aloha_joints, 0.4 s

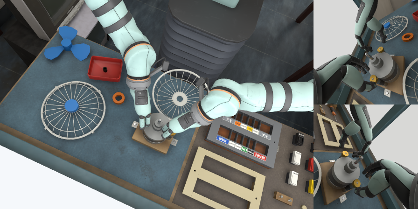R joints 98 41 -120 101 37 -36 110, 512 -70 133, 5 3 -100, 88 47 6, 39, tips 13 14 104, 20 65 105, 5 66 105. L joints 66 39 -73 94 64 -58 54, 513 32 131, -1 0 -100, -78 63 1, 32, tips 13 -17 105, 20 -62 105, 5 -62 105. Torso joints 299. Base. Camera 714 -15 756, -38 -5 -93, -38 92 11
[1.150, 0.681, -1.281, 1.637, 1.121, -1.007, 0.945, 0.40, 0.013, -0.017, 0.105, 0.020, -0.062, 0.105, 0.005, -0.062, 0.105, 1.711, 0.711, -2.099, 1.761, 0.646, -0.633, 1.924, 0.49, 0.013, 0.014, 0.104, 0.020, 0.065, 0.105, 0.005, 0.066, 0.105, 0.299, 0.000, 0.000, 0.000]

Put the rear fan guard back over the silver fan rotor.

[1.097, 0.671, -1.249, 1.702, 0.926, -1.113, 1.235, 0.49, 0.012, -0.013, 0.105, 0.020, -0.066, 0.105, 0.005, -0.066, 0.105, 1.708, 0.712, -2.097, 1.761, 0.644, -0.631, 1.926, 0.49, 0.013, 0.014, 0.105, 0.020, 0.066, 0.105, 0.005, 0.066, 0.105, 0.299, 0.000, 0.000, 0.000]
